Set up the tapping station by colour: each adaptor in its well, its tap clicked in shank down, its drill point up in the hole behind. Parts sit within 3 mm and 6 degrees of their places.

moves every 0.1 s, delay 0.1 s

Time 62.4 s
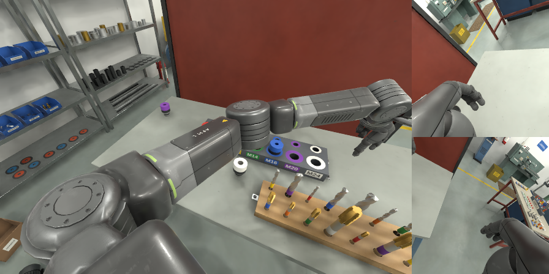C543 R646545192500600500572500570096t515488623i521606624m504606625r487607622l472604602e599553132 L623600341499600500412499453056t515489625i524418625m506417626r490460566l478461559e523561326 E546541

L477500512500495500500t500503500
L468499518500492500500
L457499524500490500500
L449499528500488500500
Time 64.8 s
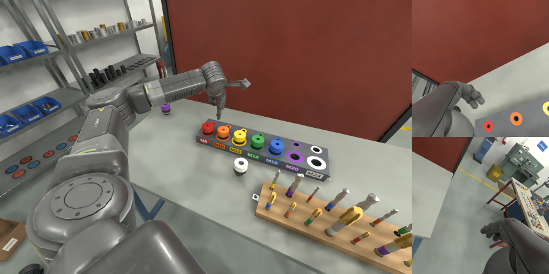C543 R646545192500600500572500570096t515488623i521606624m504606625r487607622l472604602e600553131 L508603404500600500487500401061t515492625i524415625m506414626r490460566l478461559e433561345 E546541

L445501531500487501500
L445501530500487501500
L445501530500487500500
L446501530500487500500
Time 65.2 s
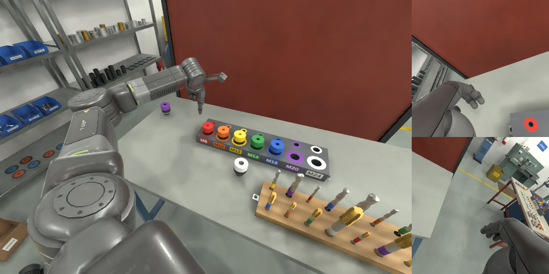C543 R646545192500600500572500570096t515488623i521606624m504606625r487607622l472604602e600553131 L487604416500600500504500400061t515492625i524415625m506414626r490460566l478461559e426560342 E546541

L445501531500487500500
L446501530501487500500
L446501530501487500500
L447500530501487500500
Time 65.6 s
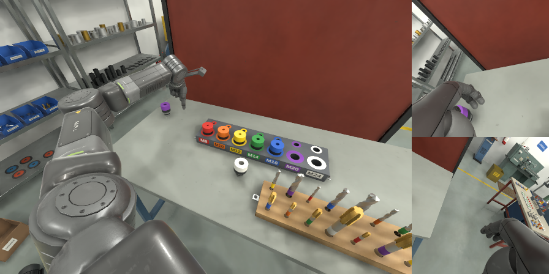C543 R646545192500600500572500570096t515488623i521606624m504606625r487607622l472604602e600553131 L466604428500600500521500402061t515492625i524415625m506414626r490460566l478461559e423559340 E546541

L449501529500488501500
L451502527500488501500e507498503
L462504522501490500500
L471507516501493500500
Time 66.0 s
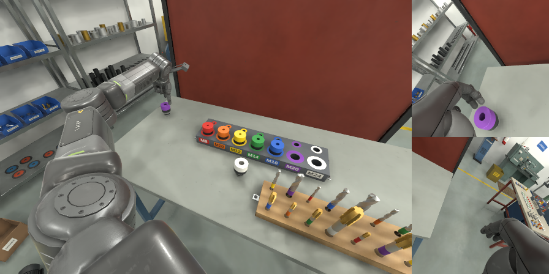C543 R646545192500600500572500570096t515488623i521606624m504606625r487607622l472604602e600553131 L448605438500600500536500407061t515492625i524415625m506414626r490460566l478461559e426559342 E546541

L485512509500496500500
L493513504
L499509501
hold
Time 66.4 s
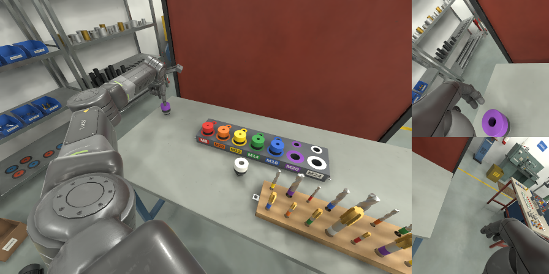C543 R646545192500600500572500570096t515488623i521606624m504606625r487607622l472604602e600553131 L443609440501600500539500408061t515492625i524415625m506414626r490460566l478461559e428560342 E546541

hold
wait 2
L501499500
L503499500
hold
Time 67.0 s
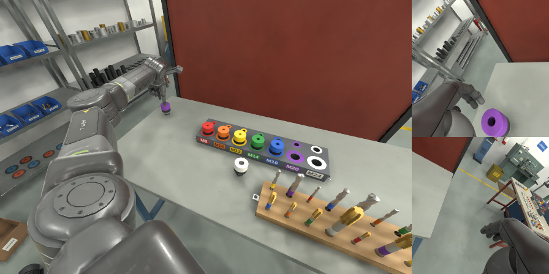C543 R646545192500600500572500570096t515488623i521606624m504606625r487607622l472604602e600553131 L443610440500600500539500408062t515492625i524415625m506414626r490460566l478461559e428560342 E546541

hold
hold
L501503501
L502508502
L502516502500500501500
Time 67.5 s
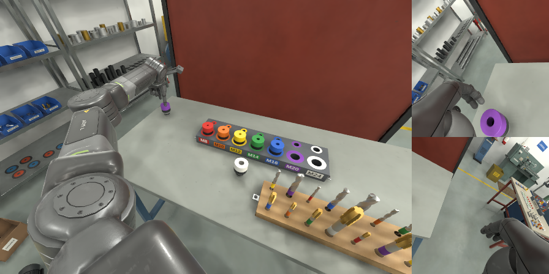C543 R646545192500600500572500570096t515488623i521606624m504606625r487607622l472604602e600553131 L444610440500600500539500408062t515492625i524415625m506414626r490460566l478461559e428561343 E546541

L502520501t500498500i500503500m500503500
L501519501t500495500i500505500m500505500
L501514500i500505500m500505500
Lt500496500i500505500m500505500
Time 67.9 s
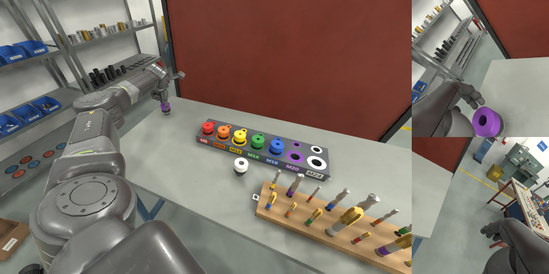C543 R646545192500600500572500570096t515488623i521606624m504606625r487607622l472604602e600553131 L444617441500600500539500408055t515489625i524419625m506418626r490460566l478461559e430563343 E546541

Lt500496500i500505500m500505500
L500499500t500496500i500505500m500506500
L500499500t500496500i500505500m500506500
Lt500496500i499500500m500501500
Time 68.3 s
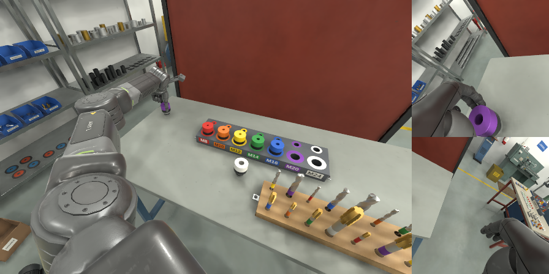C543 R646545192500600500572500570096t515488623i521606624m504606625r487607622l472604602e600553131 L444619441500600500539500408045t515484625i524424625m506424626r490460566l478461559e430563343 E546541

Lt500499500i499501500m500501499
Lt501489498i499506499m500506498r500500498l501500499
Lt502478495i499512498m500512496r500500497l501500497
Lt502472492i499515496m500515495
L501496500i499514497r500500497l501500497
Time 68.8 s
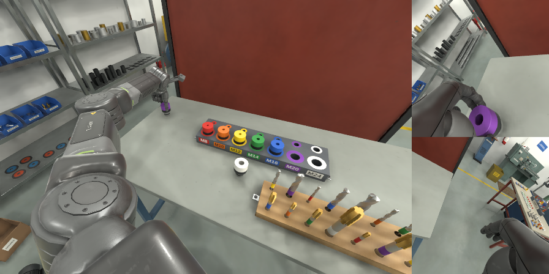C543 R646545192500600500572500570096t515488623i521606624m504606625r487607622l472604602e600553131 L444619441500600500539500408040t515481624i524426625m506426625r490460564l479461557e430563343 E546541

L501490500t502472493i498515497m500516496r500500497
L501477500i498515497l501499498
L501461499r500500497l500500498
L505451496501501500500
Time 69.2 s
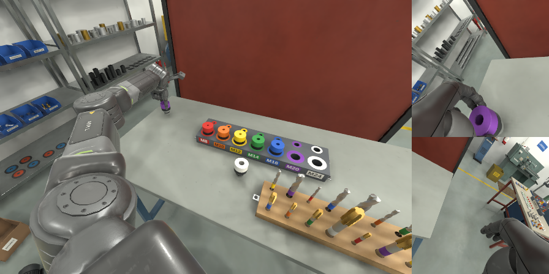C543 R646545192500600500572500570096t515488623i521606624m504606625r487607622l472604602e600553131 L444613441499600500539500408040t515482624i524427625m506426626r490460561l479460554e429561342 E546541

L512445491501503500500t502471492m500515495r500499497l500500498
L524452484500505500500
L536465477500507500500
L547481471500508500500r500499498l500499499
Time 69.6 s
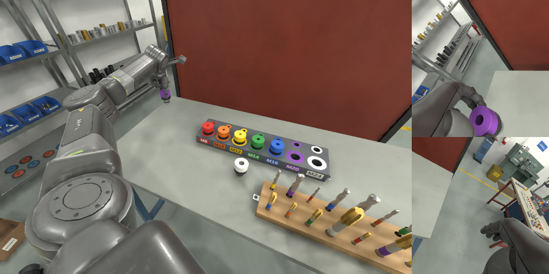C543 R646545192500600500572500570096t515488623i521606624m504606625r487607622l472604602e600553131 L452596436500600501534501406040t515482624i524427625m506426626r490459558l479460552e426558342 E546541

L552490467500509500500
L554495465499510500500
L556497464499511500500r499499499l500499499e500497500
L555497465499510500500
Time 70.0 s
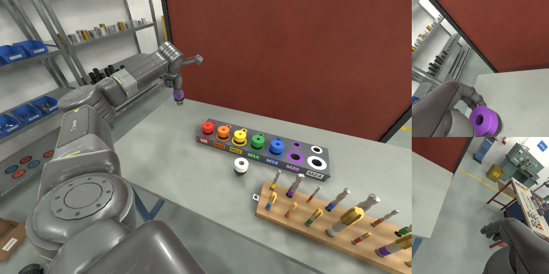C543 R646545192500600500572500570096t515488623i521606624m504606625r487607622l472604602e600553131 L472594423499600500522501402040t515482624i524427625m506426626r490458556l478459551e424557341 E546541

L555496465500510499500
L554496465500510499500
L555496465500511500500
L555496465499511500500
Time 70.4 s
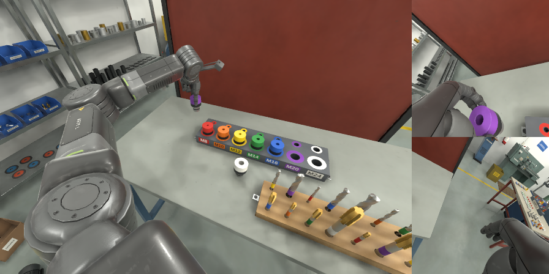C543 R646545192500600500572500570096t515488623i521606624m504606625r487607622l472604602e600553131 L492594410500600501509501400040t515482624i524427625m506426626r490458556l478458551e428558343 E546541

L554496465499510500500
L554497465499510500500
L553497465500510500500
L553496466500510500500e531501510
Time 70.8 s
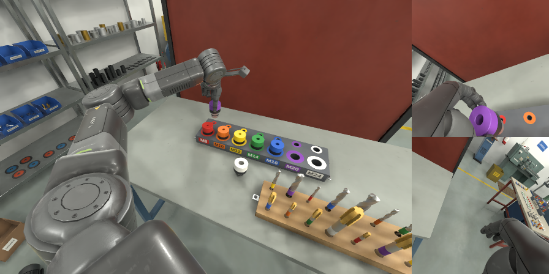C543 R646545192500600500572500570096t515488623i521606624m504606625r487607622l472604602e600553131 L513594397499600500495500400040t515482624i524427625m506426626r490458556l478458551e438560347 E546541

L554496465500510499500
L554496466500510499500
L553497465500511500500
L553496466500510500500
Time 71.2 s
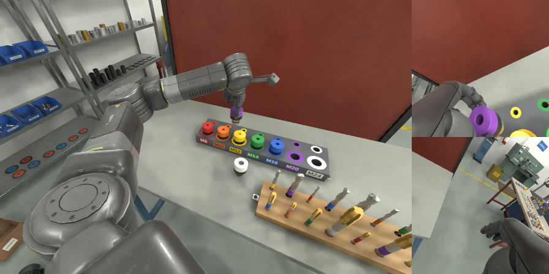C543 R646545192500600500572500570096t515488623i521606624m504606625r487607622l472604602e600553131 L533593384500600501482501402040t515482624i524427625m506426626r490458556l478458551e451561350 E546541

L553496465500510500500e543500504
L554496465500510499500e544498502
L553496465500511500500
L552496466500510500500
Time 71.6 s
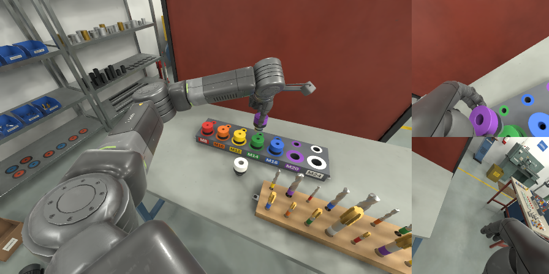C543 R646545192500600500572500570096t515488623i521606624m504606625r487607622l472604602e600553131 L554593371500600501468501405040t515482624i524427625m506426626r490458556l478458551e468561351 E546541

L552496466500510500500
L550498466500510499500
L547502469500509499500
L537511475500507499500e532504490
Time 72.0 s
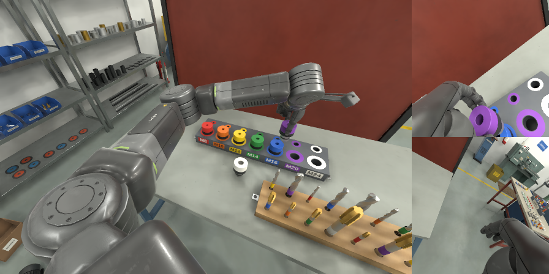C543 R646545192500600500572500570096t515488623i521606624m504606625r487607622l472604602e599553131 L574593358500600501456500410040t515482624i524427625m506426626r490458556l478458551e486562348 E546541

L525523483500505499500e520509492
L512528491500503499500e509512495
L504524496e503512497
L500513499e501507499
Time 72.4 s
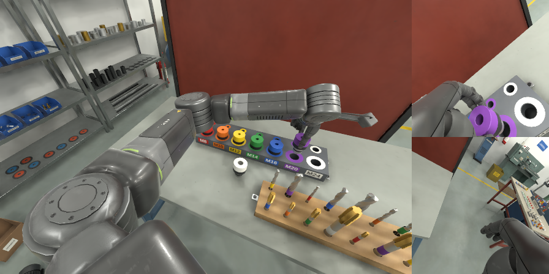C543 R646545192500600500572500570096t515488623i521606624m504606625r487607622l472604602e599553131 L581604353500600501452500412040t515482624i524427625m506426626r490458556l478458551e491567346 E546541

L498503500e500502500
L498499500500500500500
hold
hold
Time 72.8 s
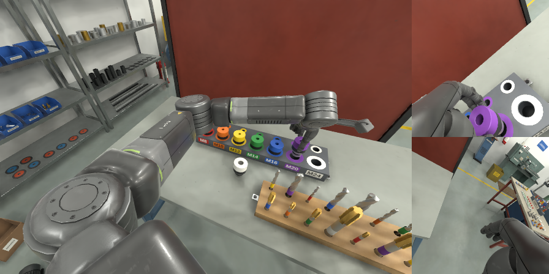C543 R646545192500600500572500570096t515488623i521606624m504606625r487607622l472604602e599553131 L581605353500600501452501412040t515482624i524427625m506426626r490458556l478458551e491567346 E546541

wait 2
L497496500
hold
L497496500
hold
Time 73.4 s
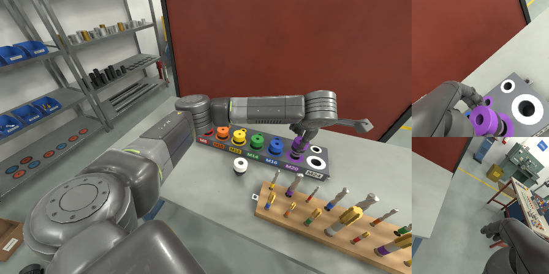C543 R646545192500600500572500570096t515488623i521606624m504606625r487607622l472604602e599553131 L581605353500600501452501412040t515482624i524427625m506426626r490458556l478458551e491567346 E546541

Lt504471492r500499500
hold
hold
L499500499500500501500
L499503499
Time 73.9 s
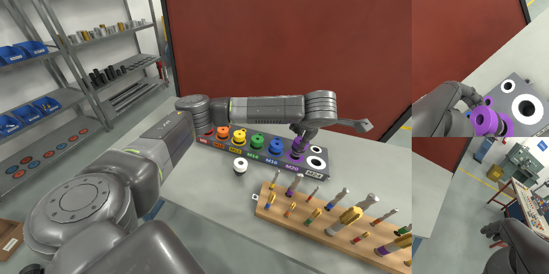C543 R646545192500600500572500570096t515488623i521606624m504606625r487607622l472604602e599553131 L581605353500600501452501412040t516482624i524427625m506427626r490457556l478458551e491567346 E546541

L499506499
L498507500
L498511500
L498515500t501471492
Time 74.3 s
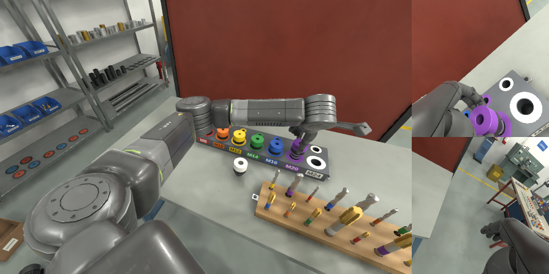C543 R646545192500600500572500570096t515488623i521606624m504606625r487607622l472604602e599553131 L581609353499600501452500412040t516482624i524427625m506427626r490457556l478458551e491569345 E546541

L499516500
L499513500501500500500
L499507499
hold
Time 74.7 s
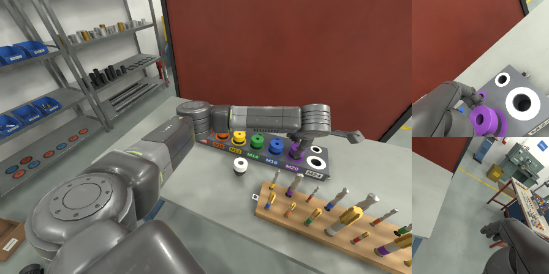C543 R646545192500600500572500570096t515488623i521606624m504606625r487607622l472604602e599553131 L581615353499600501452500412040t515482624i524427625m506426626r490457556l478458551e491572345 E546541

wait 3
Lt502476494i499511497m499512496
L499498500t501491499i499504500m500505499
Lt500501500i500499500m500499500
L499497500t500501500i500499500
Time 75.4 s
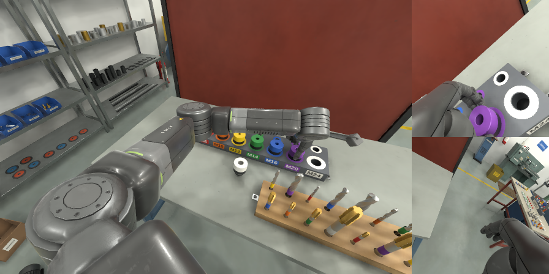C543 R646545192500600500572500570096t515488623i521606624m504606625r487607622l472604602e599553132 L581615353499600501452501412042t515483625i524426626m506426626r490457556l478458551e491572345 E546541

L498493500t500501500i500498500m500498500
L498488500t500501500i500498500m500498500
L495478500499501500500t500504500i500495500m500495500r500500501l500500501
L492471499499503500500t500503500i500497500m500497500r500502502l501502502e494484505
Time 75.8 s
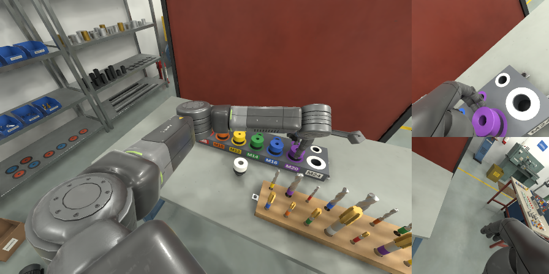C543 R646545192500600500572500570096t515488623i521606624m504606625r487607622l472604602e599553132 L580611353499600501452501412048t515485625i524423626m506422626r490457556l478458551e491571345 E546541

L483472497500506500500t500506500i499493500m500493500r500501504l501502505
L474480495500510500500t500505500i499494500m500494499r500501503l500501504
L463491493500514500500r500501506l500501503
L457496492499517500500l500500502
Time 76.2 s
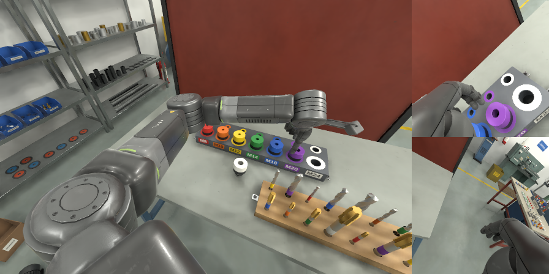C543 R646545192500600500572500570096t515488623i521606624m504606625r487607622l472604602e599553132 L572604351499600501442501419061t515491625i524416626m506415625r490459561l478460556e481567349 E546541

L453500490499518500500r500501505
L453501490499518500500r500500502l501500502
L454501490499519500500r500500502
L454501490499519500500l501500502e442493497
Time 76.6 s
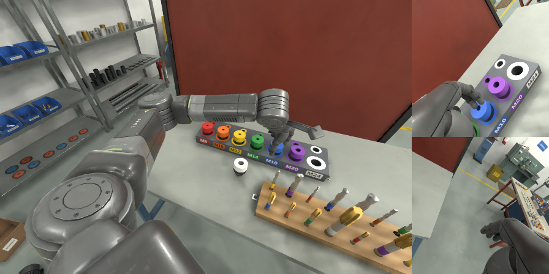C543 R646545192500600500572500570096t515488623i521606624m504606625r487607622l472604602e600553132 L555604347500600501424500435062t515492625i524415626m506415625r490460566l479461558e460567351 E546541

L453501491499519500500e442491493
L453501491499518500500e442488490
L456502491499517500500l500500501
L460502492499516500500
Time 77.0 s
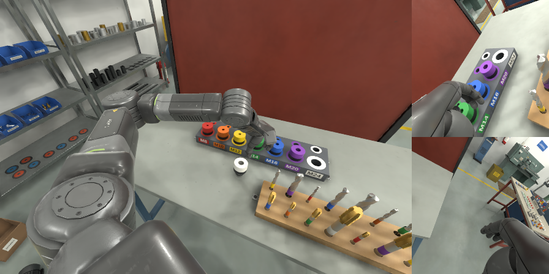C543 R646545192500600500572500570096t515488623i521606624m504606625r487607622l472604602e600553132 L538604343500600501411500455062t515492625i524415626m506415625r490460567l479461559e438563347 E546541

L468505494499513500500
L477509496499509500500
L488513498500505500500
L495513500
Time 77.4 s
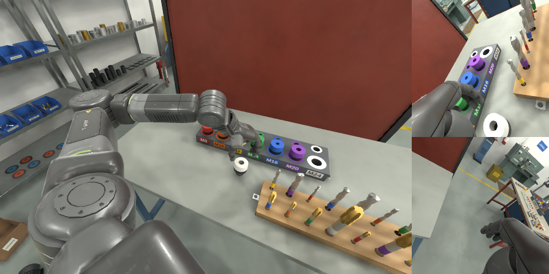C543 R646544192500600500572500570096t515488623i521606624m504606625r487607622l472604602e600553132 L528607341500600500405500468062t515492625i524415626m506415625r490460567l479461560e427561342 E546541

L499509501
L500504501
hold
hold
hold
